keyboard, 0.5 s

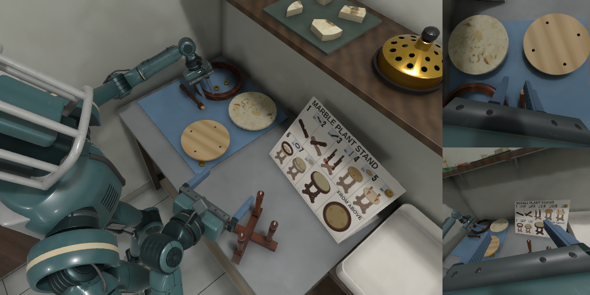R 8 631 315, 57 29 77, 80 -1 -60, 110. L -62 949 908, 36 88 -33, -87 19 -45, 32. Base. Camera 1073, -1 83 56, 100 1 0

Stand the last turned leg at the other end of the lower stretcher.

L> a62 f39 w59 k11 q9 j3
